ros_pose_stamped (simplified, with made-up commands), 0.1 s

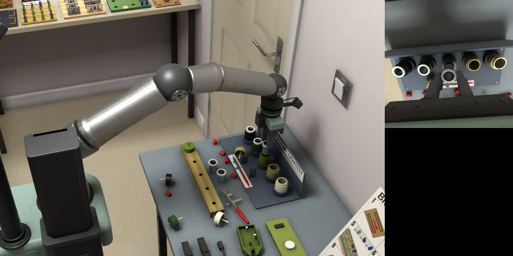R 84 -662 115, 0 0 -100, -100 0 0, 30. Base. Camera -1084 -27 1241, 74 -24 -63, -30 -95 1
pose: {position: {x: 0.0842, y: -0.6621, z: 0.1146}, orientation: {x: -0.708, y: 0.706, z: -0.002, w: 0.001}}
gripper: {position: 0.0304}
base: {forward: 0.0000, left: 0.0000, turn_left: 0.000}

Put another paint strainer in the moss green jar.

pose: {position: {x: 0.0841, y: -0.6620, z: 0.1028}, orientation: {x: -0.708, y: 0.706, z: -0.002, w: 0.001}}
gripper: {position: 0.0281}
base: {forward: -0.0002, left: 0.0000, turn_left: 0.000}
